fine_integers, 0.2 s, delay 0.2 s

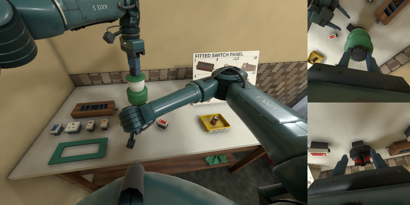R 443 10 867, 65 -4 -76, 6 100 0, 65. L 553 4 1054, 0 1 -100, 89 46 0, 41. Base. Head -9 41. Camera 113 -13 1250, 74 -11 -66, -15 -99 0
44252,1009,86687,706,24300,-273,6522,55328,428,105412,-16347,-26754,-36,4073,0,0,0,-1490,7202

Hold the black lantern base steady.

44752,943,86192,791,24320,-319,6222,55247,391,104778,-16363,-26782,-1,3248,-23,-16,0,-1469,7187
